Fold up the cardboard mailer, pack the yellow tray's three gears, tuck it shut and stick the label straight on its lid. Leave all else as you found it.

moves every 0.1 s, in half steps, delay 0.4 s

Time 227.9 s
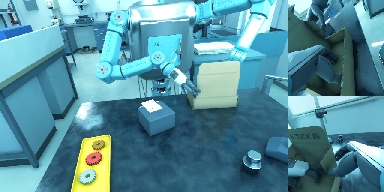C529 R549595425577564500500500400039t515518625i521571625m504572625e441581457 L579618439500600500582500558058t515490624i521417625m504417625e630508470

R523502493t500512500i500489500m500488500 Lt500496500i500497500m500498501
R520504492t501507500i500499500m499500500
R517502493t501509497i500496498m500499498
R514502494t502517494i500491496m500497497
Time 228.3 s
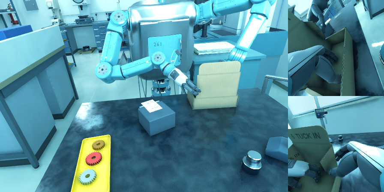C529 R550595425577564500500500400034t515521624i521569625m504570625e442581457 L579618439500600500582501558058t515490624i521417626m504417625e630508471

Rt503522491i499484494m500493497 Lt500495501
R506500496t502518493
Rt501511496i499488496m500495499
R504500497t501505499i500490497 Li499498500
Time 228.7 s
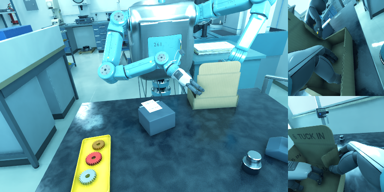C529 R554595424577564500500500400018t515530624i521563625m504564625e446581455 L579618439500600500582501558058t515490624i521417626m504417625e630508471

R504500497t501508498i500489496m500496499 Lt500497500i500499500m500499501
Rt502512496i500488495m500496499 Lt500495499i500503500m500501500
Rt502514495i500488495 Lt500491499i500506500m500503500
Rt502516494i500485494m501493498 Lt500489499i500507500m500503500
